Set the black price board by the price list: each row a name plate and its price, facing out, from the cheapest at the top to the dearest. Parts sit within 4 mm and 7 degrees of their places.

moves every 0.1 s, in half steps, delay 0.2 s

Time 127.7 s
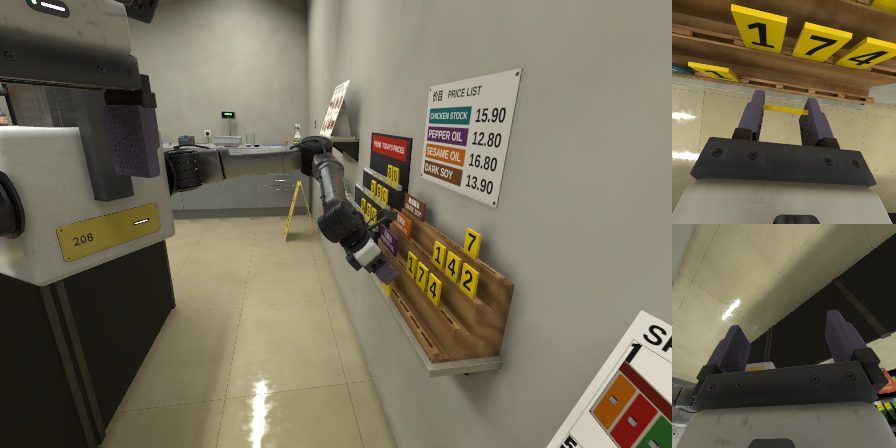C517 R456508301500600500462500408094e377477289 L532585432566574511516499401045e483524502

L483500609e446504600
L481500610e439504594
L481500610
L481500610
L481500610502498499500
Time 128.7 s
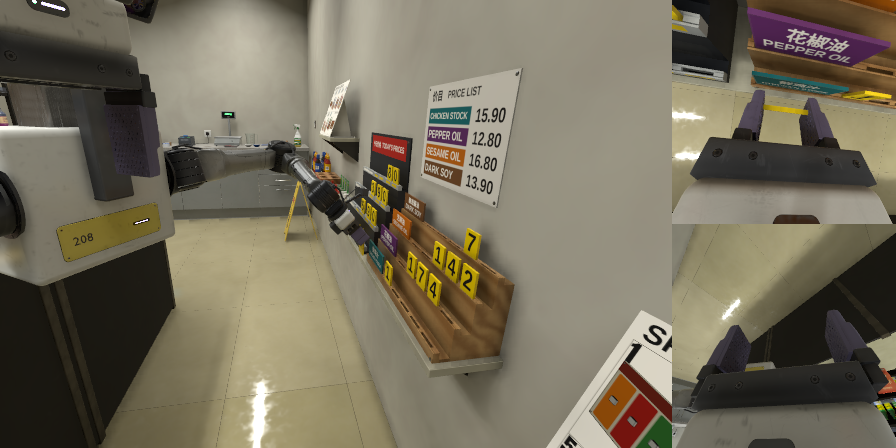C517 R456508301500600500462500408094e377477289 L522585488566574511517500401045e443533550

L493500607e415530534
L508500600e438526521
L532502567e479508508
L549504533e522494492
L540514510
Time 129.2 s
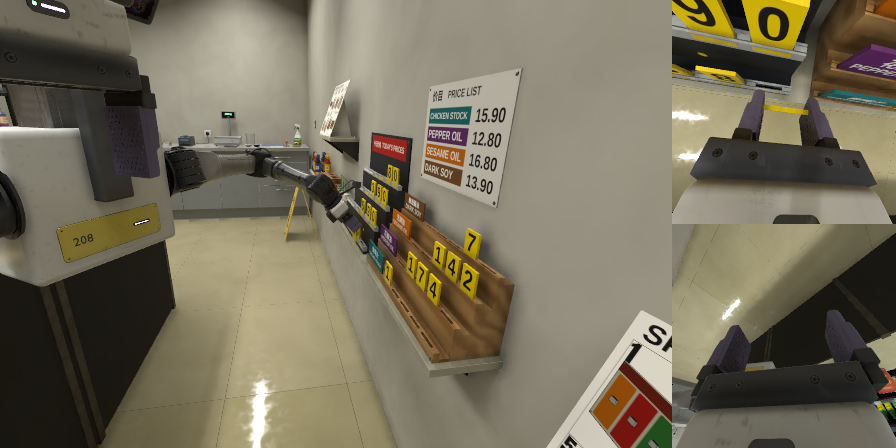C517 R456508301500600500462500407094e377477289 L521585516566574511517500402045e425539558

L518520502
L500516500
hold
L500500500
hold
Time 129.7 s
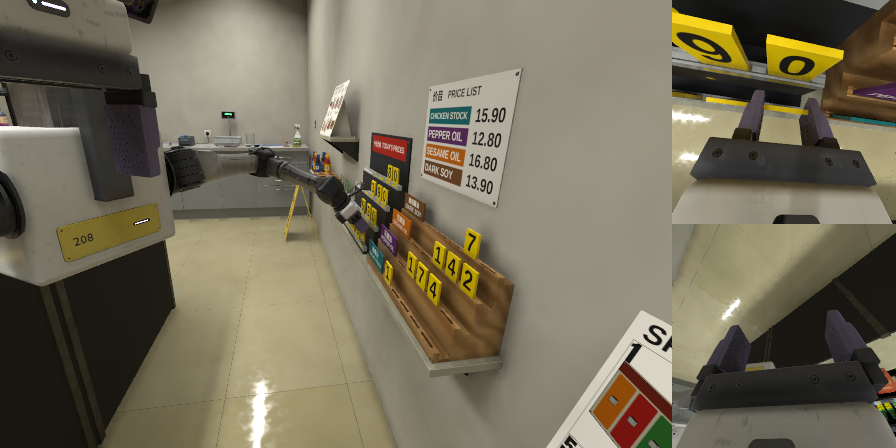C517 R456508301500600500462500407094e377477289 L527589519566574512517500401045e429538556

hold
hold
L500508500
L500516500498500501500
L500522500
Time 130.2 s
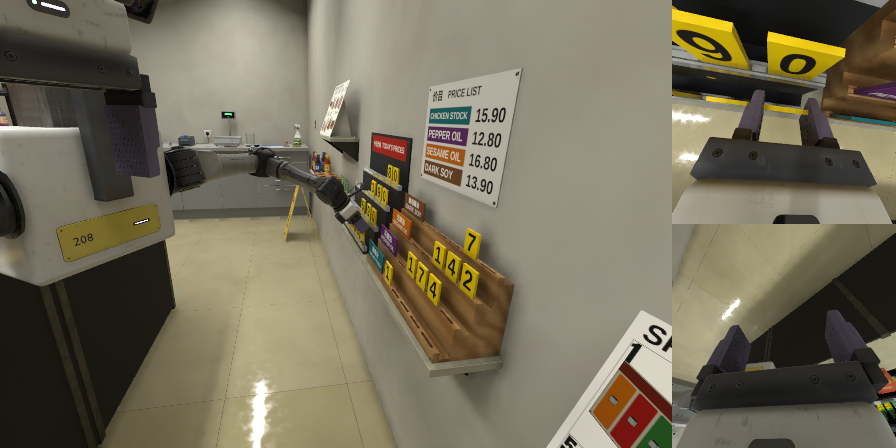C517 R456508301500600500462500407094e377477289 L527589519566574512517500402045e429537556

L499522498
L501520497
L502516499
L501510502
hold
